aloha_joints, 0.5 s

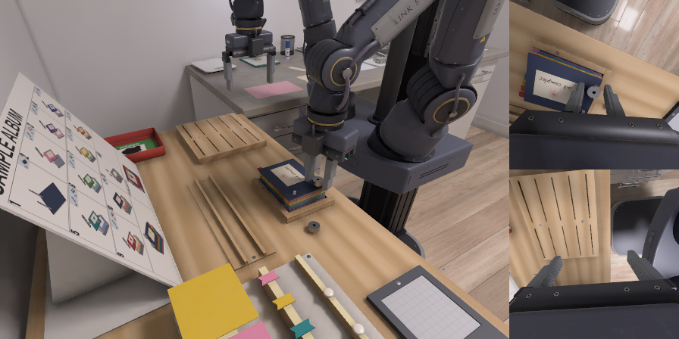R joints -32 13 -7 107 -18 70 121, 374 -120 167, 0 0 -100, -100 -1 0, 110. L joints -25 19 -23 115 -17 49 31, 392 211 63, 0 0 -100, -30 96 0, 33. Torso joints 385. Base. Camera 722 581 413, -37 -74 -56, -89 46 -2
[-0.432, 0.339, -0.409, 2.010, -0.289, 0.854, 0.537, 0.30, -0.554, 0.227, -0.124, 1.864, -0.306, 1.216, 2.118, 1.00, 0.385, 0.000, 0.000, 0.000]

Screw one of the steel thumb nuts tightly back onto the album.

[-0.622, 0.377, -0.640, 2.007, -0.175, 0.839, 1.552, 0.30, -0.554, 0.227, -0.124, 1.864, -0.306, 1.216, 2.118, 1.00, 0.385, 0.000, 0.000, 0.000]
